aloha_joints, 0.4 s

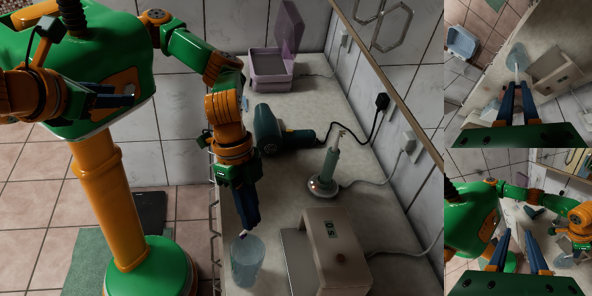R joints 147 55 -121 96 -7 82 -58, 274 -72 432, -23 79 -57, 97 19 -12, 30. L joints 83 2 -63 62 -125 92 -128, 506 5 216, 37 -8 -93, 1 100 -8, 13. Torso joints 890. Camera 718 -309 779, -47 53 -71, 75 66 -1
[1.441, 0.035, -1.100, 1.074, -2.181, 1.608, -2.235, 0.17, 2.563, 0.961, -2.110, 1.678, -0.125, 1.434, -1.007, 0.38, 0.890]

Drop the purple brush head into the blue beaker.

[1.478, -0.041, -1.152, 0.951, -2.199, 1.546, -2.390, 0.00, 2.563, 0.960, -2.110, 1.678, -0.124, 1.433, -1.007, 0.38, 0.890]
